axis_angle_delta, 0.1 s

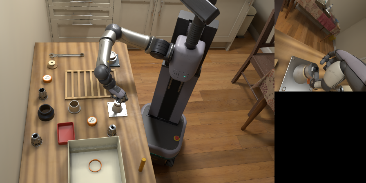R 426 -269 82, 0 0 -100, 5 100 0, 16, tips 14 19 91, 14 59 91, 5 36 63, -8 33 56. Base. Camera 1262 -54 1164, -65 -10 -75, -30 94 13

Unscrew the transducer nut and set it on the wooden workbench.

position: 0.0 -0.1 -0.6; gripper: 1.6; thumb: 0.0 0.0 0.0; index: 0.0 0.0 0.0; middle: 0.0 0.0 0.0; ring: 0.0 0.0 0.0
base: 0.0 0.0 0.0
